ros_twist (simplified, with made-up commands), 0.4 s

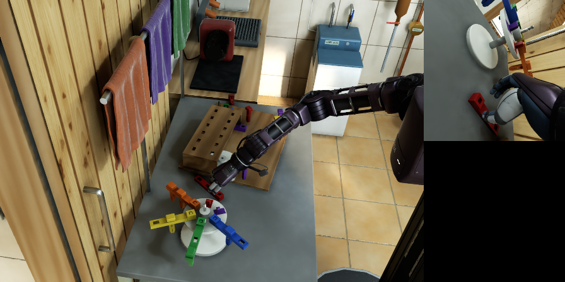R 620 -49 49, 32 -26 -91, 62 78 -1, 35, tips 13 16 105, 20 63 105, 5 64 106, -8 34 55, -18 33 49. Base. Camera 513 935 1093, 10 -76 -65, -99 -15 2

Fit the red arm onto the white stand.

twist: {linear: {x: 0.028, y: -0.021, z: -0.007}, angular: {x: 0.51, y: 0.62, z: -0.06}}
gripper: {position: 0.035}
thumb: {thumb_x: 0.000, thumb_y: 0.000, thumb_z: 0.000}
index: {index_x: 0.000, index_y: 0.000, index_z: 0.000}
middle: {middle_x: 0.000, middle_y: 0.000, middle_z: 0.000}
ring: {ring_x: 0.000, ring_y: 0.000, ring_z: 0.000}
little: {little_x: 0.000, little_y: 0.000, little_z: 0.000}
cmd_vel: {linear: {x: 0.000, y: 0.000}, angular: {z: 0.000}}
